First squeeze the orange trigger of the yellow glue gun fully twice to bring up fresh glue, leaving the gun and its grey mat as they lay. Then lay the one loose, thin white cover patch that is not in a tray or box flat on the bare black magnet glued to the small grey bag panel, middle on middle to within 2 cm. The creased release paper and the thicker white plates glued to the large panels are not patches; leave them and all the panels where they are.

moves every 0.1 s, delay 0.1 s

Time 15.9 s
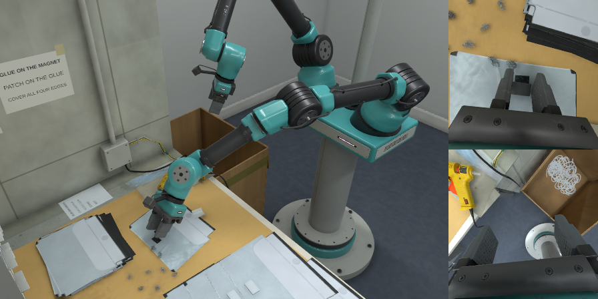C537 R488676554466594499495500600088 L447714436455579458432500573030

L496512497
L499507498
hold
hold
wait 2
L500500500500500500529
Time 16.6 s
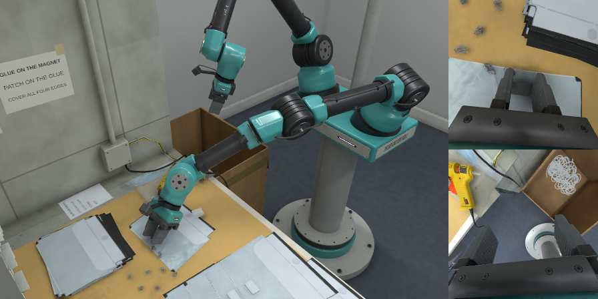C537 R488676554466594499495500600088 L445718435455579458432500573030

hold
hold
hold
hold
hold
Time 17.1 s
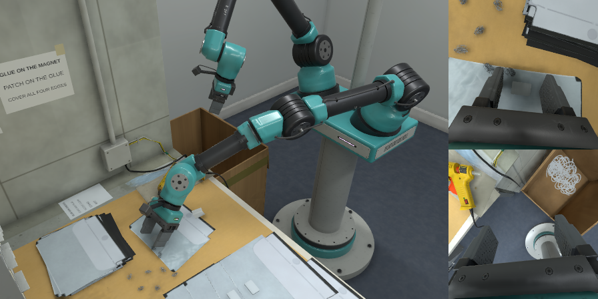C537 R488676554466594499495500600088 L445718435455579458432500573059

L501494501
L503483502
L508470504
L514463508
L519459511
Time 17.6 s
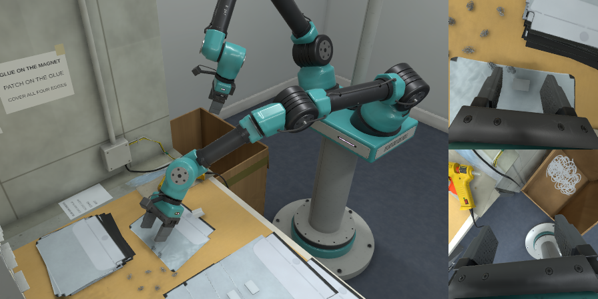C537 R488676554466594499495500600088 L446711436455579458432500573059

L526460515
L528466515
L517481509
hold
hold
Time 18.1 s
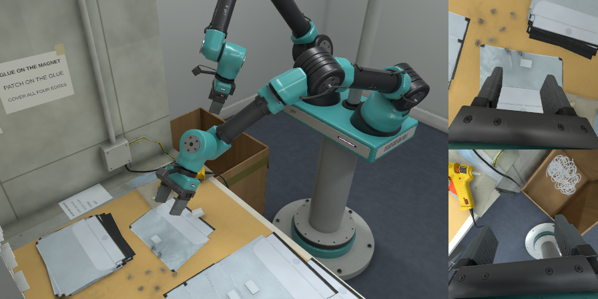C537 R489676554466594499495500600088 L458692442455578457432500573059

L500501500
hold
hold
hold
L500500500
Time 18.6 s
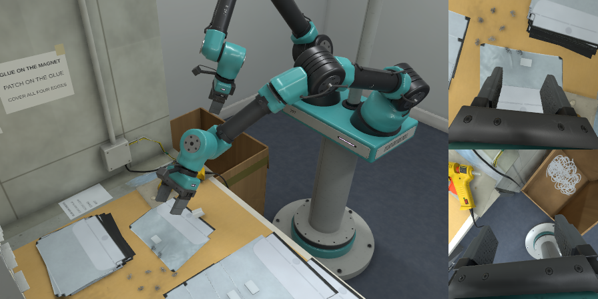C537 R488676554466594499495500600088 L458693442455579458432500573059

hold
hold
hold
hold
hold
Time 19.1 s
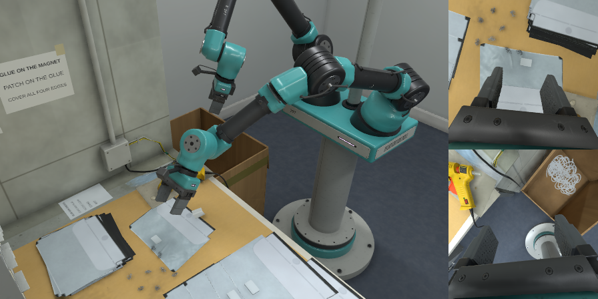C537 R488676554466594499495500600088 L458693442455579458432500573059

done
